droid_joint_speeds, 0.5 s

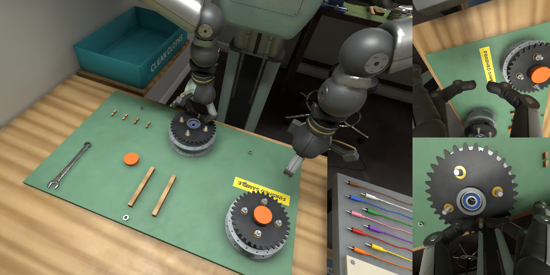R joints 97 24 -115 130 -68 -9 -59, 345 -92 86, 0 0 -100, -31 -95 0, 15, tips 0 -17 129, 23 95 136, 0 15 131, -23 97 134. L joints 111 41 -122 118 -67 6 -35, 463 209 144, 0 0 -100, 95 -31 -1, 16, tips 0 18 129, 23 -102 129, 0 -16 131, -23 -102 130. Torso joints 761. Base. Camera 869 65 626, -64 -15 -76, -34 94 10

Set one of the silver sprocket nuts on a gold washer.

[0.15, 0.31, 0.01, 0.22, -0.05, 0.08, -0.05, 0.87, 0.000, -0.002, 0.000, 0.000, 0.009, -0.008, 0.000, 0.000, 0.000, 0.000, 0.004, -0.004, 0.00, 0.00, 0.00, 0.00, 0.00, 0.00, 0.00, 0.87, 0.000, 0.000, 0.000, 0.000, 0.000, 0.000, 0.000, 0.000, 0.000, 0.000, 0.000, 0.000, -0.001, 0.000, 0.000, 0.000]
